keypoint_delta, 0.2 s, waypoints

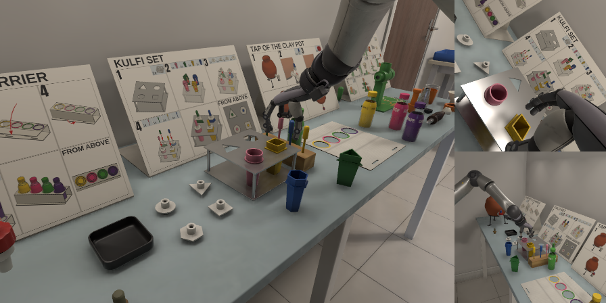R 131 265 620, 0 100 1, -79 0 61, 55, tips 13 5 104, 20 72 105, 5 73 106, -8 34 54. Base. Camera 399, 1 46 89, 100 -2 0

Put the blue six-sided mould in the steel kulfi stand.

R511510431509500507487500489t500500500i500500500m500500500r500500501 B500500501
